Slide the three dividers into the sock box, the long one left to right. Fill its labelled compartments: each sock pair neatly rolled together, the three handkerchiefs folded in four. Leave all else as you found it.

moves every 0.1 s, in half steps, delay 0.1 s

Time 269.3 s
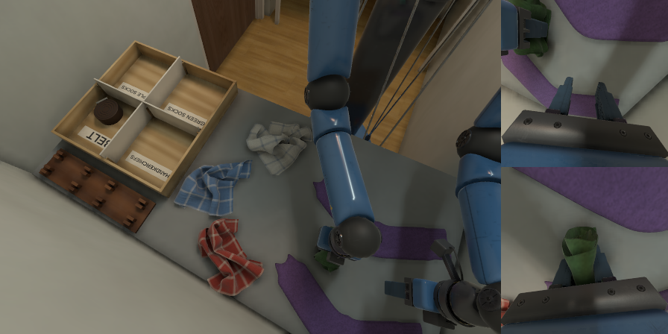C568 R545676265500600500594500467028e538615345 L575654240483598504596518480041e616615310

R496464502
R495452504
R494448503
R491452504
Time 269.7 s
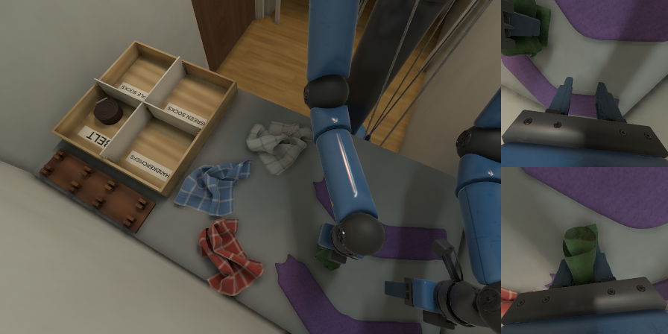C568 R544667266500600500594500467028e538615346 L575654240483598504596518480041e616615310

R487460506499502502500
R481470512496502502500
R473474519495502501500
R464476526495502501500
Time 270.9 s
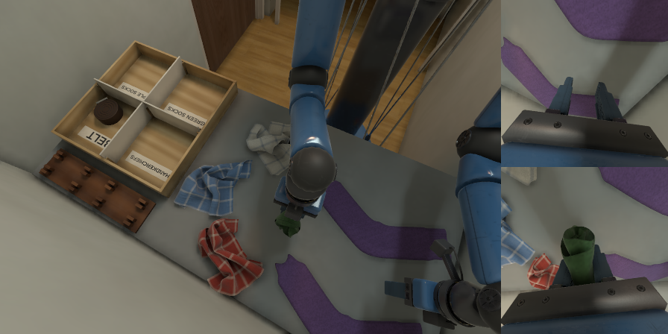C568 R515651287495599489593500462028e529625367 L575654240483598504596518480041e616615310

R435492552495502504500
R439494550495502504500
R444496549495504504500
R449498549496504502500
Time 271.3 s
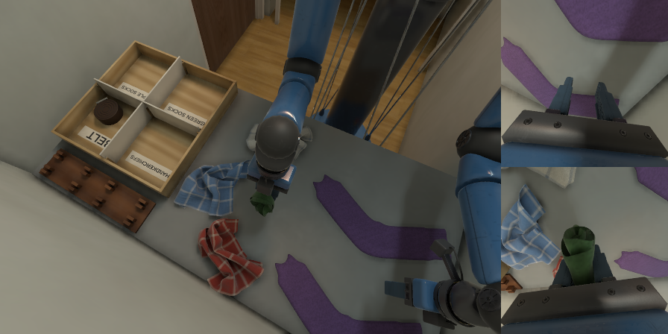C568 R501649298493599484592500460028e528627376 L575654240483598504596518480041e616615310

R452500551496502502500
R454500552496502502500
R456498553496502502500
R456498556496502502500
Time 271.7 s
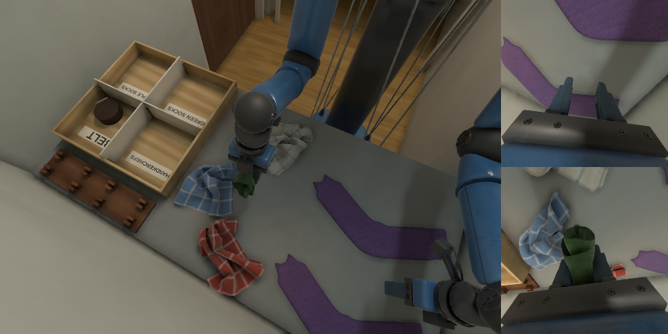C568 R490649310492598481591500459028e529628384 L575654240483598504596518480041e616615310

R458500557496502502500
R460500558496502502500
R460500560498502503500
R460500560498502503500
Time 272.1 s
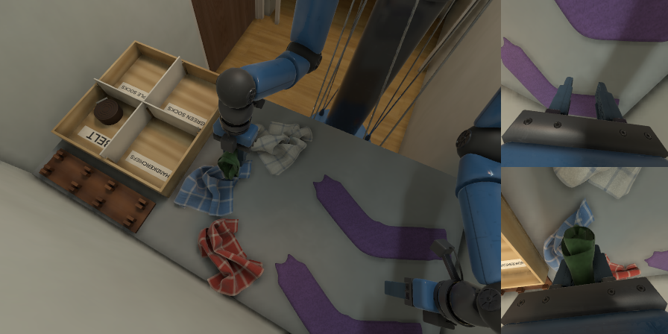C568 R481649322490597478591500458028e532629391 L575654240483598504596518480041e616615310

R460500560496502502500
R462498561496502502500
R461498563496502502500
R461500563496502502500
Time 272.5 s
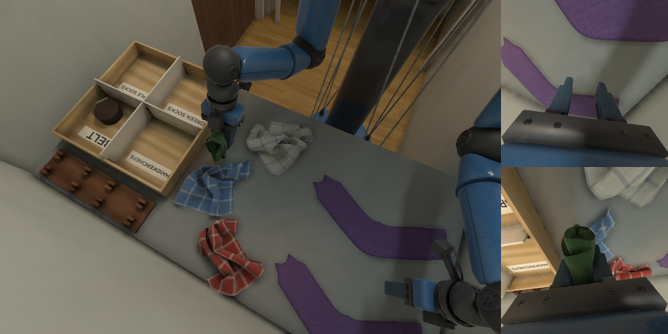C568 R472649336488596475590500457028e535629394 L575654240483598504596518480041e616615310

R462500561496502502500
R462500561498502503500
R460500565
R459502571503502499500
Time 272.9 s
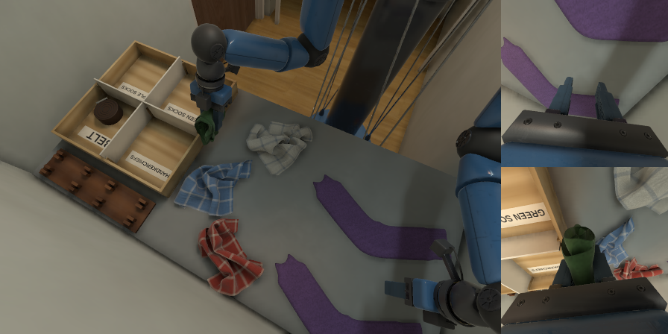C568 R463649350486595473590500456028e536629395 L575654240483598504596518480041e616615310

R459506575504504498500
R456508581505504499500
R458510580508502498500
R460512576
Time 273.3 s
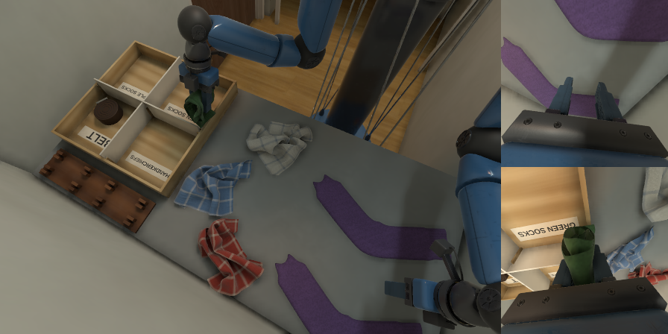C568 R454650367487596475589500454028e531629393 L575654240483598504596518480041e616615310

R465514565506502497500
R472516553506502497500
R478518538509502496500
R484520528515502495500
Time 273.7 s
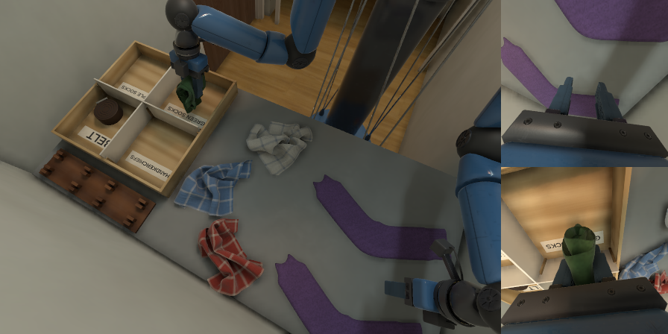C568 R447654380490597479588499453028e526629394 L575654241483598504596518480041e616615310

R488522521518500492500
R492528518519500490500
R494532515518500492500
R497534512517500491500
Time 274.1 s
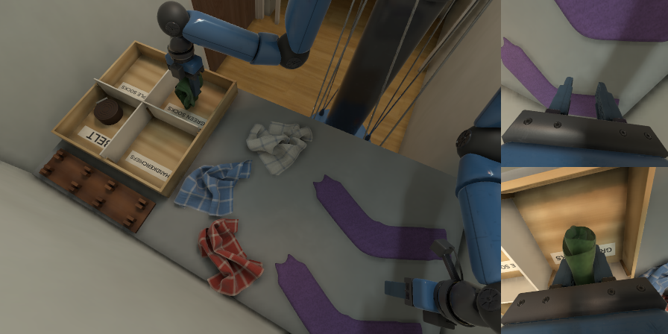C568 R445660385496600492588500453028e522628393 L575654240483598504596518480041e616615310

R500526507513500494500
R501512503506500497500
hold
R500498500
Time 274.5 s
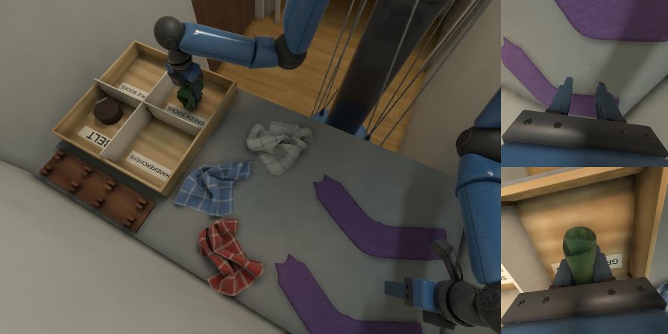C568 R444664386500600500588500453028e521628393 L575654240483598504596518480041e616615310

hold
hold
R501516503
R501532503
R502534504
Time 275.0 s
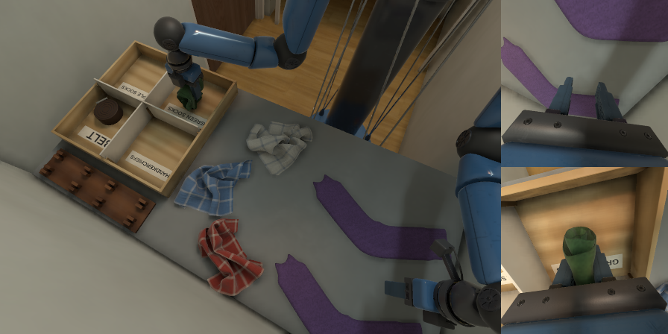C568 R445667386500600500588500453028e522628393 L575654240483598504596518480041e616615310

R502530504
R502524504
R502518501
R502512501
